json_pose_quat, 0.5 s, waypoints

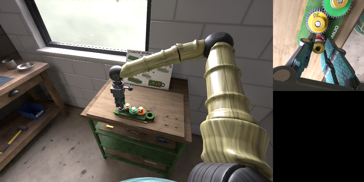R 669 -227 95, -1 0 -100, -76 66 1, 23. Base. Head -29 40. Camera 125 -43 675, 67 -38 -64, -49 -87 0
{"arm": {"position": [0.669, -0.227, 0.095], "rotation": [0.002, 0.415, -0.910, -0.003], "gripper": 0.023}, "base": [0.000, 0.000, 0.000], "head": [-0.513, 0.695]}

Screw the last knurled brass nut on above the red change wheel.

{"arm": {"position": [0.669, -0.227, 0.090], "rotation": [-0.001, 0.073, -0.997, -0.002], "gripper": 0.000}, "head": [-0.512, 0.694]}
